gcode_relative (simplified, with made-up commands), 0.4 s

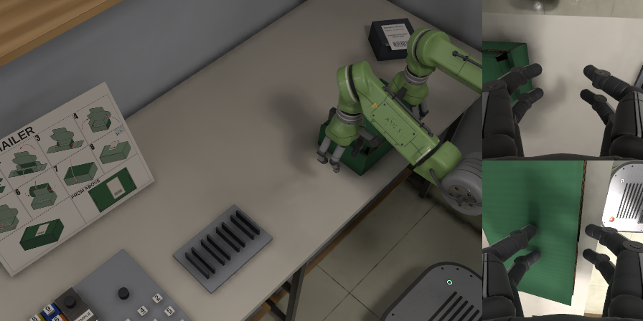R 474 -26 115, 8 0 -100, -100 -5 -8, 60, tips 19 -40 146, 18 36 146, -18 36 146, -18 -39 146. L 473 215 150, 0 0 -100, -4 100 0, 51, tips 18 33 146, 18 -34 147, -18 -35 147, -18 33 146. Base. Camera 23 961 1237, 44 -41 -80, -68 -73 0

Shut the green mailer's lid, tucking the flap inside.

T1 G91 G1 X-6.6 Y0.0 Z-15.2 A0.0 B3.4 C0.0 S81.2
T1 M100 (thumb) -0.1 -18.3 1.9
T1 M100 (index) 0.0 31.7 5.0
T1 M100 (middle) 0.0 31.4 4.7
T1 M100 (ring) 0.0 -29.2 5.6
T2 G91 G1 X-0.4 Y-0.2 Z0.3 A0.0 B0.0 C0.0 S51.5
